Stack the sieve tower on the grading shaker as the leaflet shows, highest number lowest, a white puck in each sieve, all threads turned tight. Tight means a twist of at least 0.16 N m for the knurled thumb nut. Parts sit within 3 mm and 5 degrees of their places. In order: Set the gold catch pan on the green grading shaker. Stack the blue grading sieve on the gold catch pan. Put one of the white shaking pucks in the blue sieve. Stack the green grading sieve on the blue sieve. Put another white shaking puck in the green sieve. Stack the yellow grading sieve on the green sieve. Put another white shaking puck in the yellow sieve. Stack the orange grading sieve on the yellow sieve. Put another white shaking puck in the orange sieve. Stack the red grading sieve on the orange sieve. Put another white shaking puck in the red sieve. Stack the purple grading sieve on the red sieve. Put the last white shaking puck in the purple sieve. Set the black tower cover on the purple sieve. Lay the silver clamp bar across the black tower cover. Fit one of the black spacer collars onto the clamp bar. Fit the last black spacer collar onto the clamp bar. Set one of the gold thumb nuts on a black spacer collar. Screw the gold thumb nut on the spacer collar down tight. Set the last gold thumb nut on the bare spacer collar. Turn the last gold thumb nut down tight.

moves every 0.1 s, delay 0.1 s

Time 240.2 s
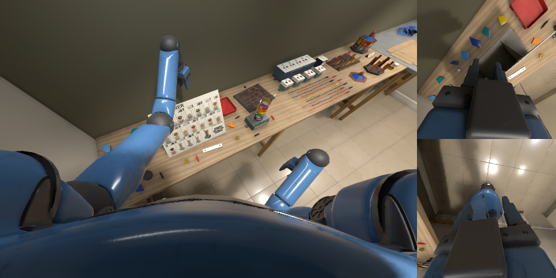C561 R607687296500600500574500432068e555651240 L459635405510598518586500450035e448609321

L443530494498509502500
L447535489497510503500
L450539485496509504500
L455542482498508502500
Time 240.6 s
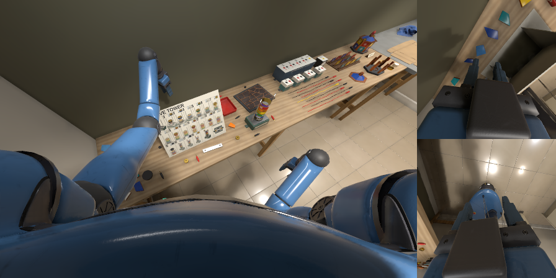C561 R607687296500600500574500432068e555651240 L435649402510599512578500438035e437613317

L460546479500506500500
L466549476502504498500
L473549475504503497500
L480547477505502496500
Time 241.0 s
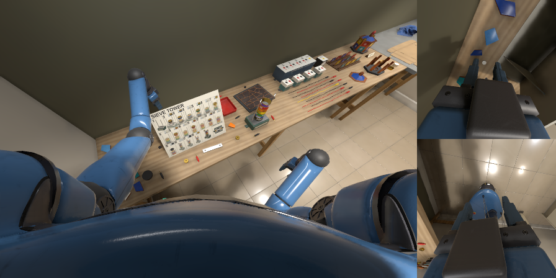C561 R607687296500600500574500432068e555651240 L418670392512598512573499431035e430624306

L486541480505501496500
L492529486504500497500
L496517492502499498500
L498508497
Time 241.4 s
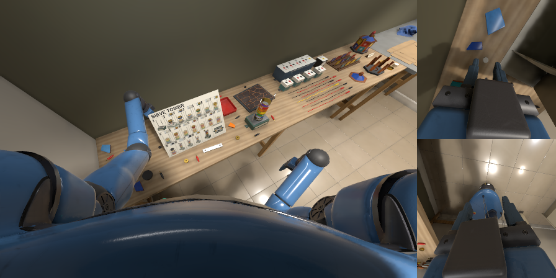C561 R607686296500600500574500432068e555651240 L412686385518597518572500431035e428631298

L500503499500500500500
L500501500
hold
hold
